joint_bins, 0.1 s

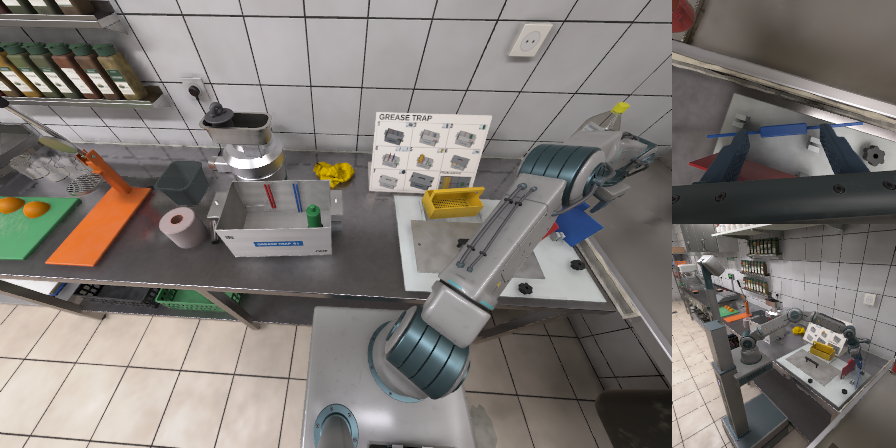R joints 37 58 -32 55 24 48 7, 523 -610 162, 15 -41 -90, -93 -36 1, 73. Torso joints 527. Base. Head 3 54. Camera -3 153 706, 58 3 -81, 5 -100 0

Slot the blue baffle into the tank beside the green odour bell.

129 131 129 125 128 128 128 170 128 128 128 128 128 128
